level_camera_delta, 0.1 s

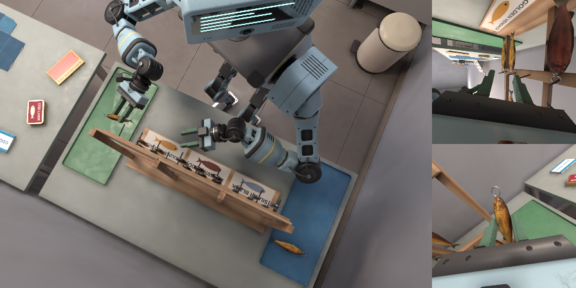R -348 1175 323, -59 36 -72, -67 27 69, 30. L -117 1256 255, -93 36 -9, 2 -19 -98, 40. Base. Camera 1447, 0 98 19, 100 0 0

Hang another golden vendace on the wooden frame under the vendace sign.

R516475498494489515498 L525529501496516491500 B500500500
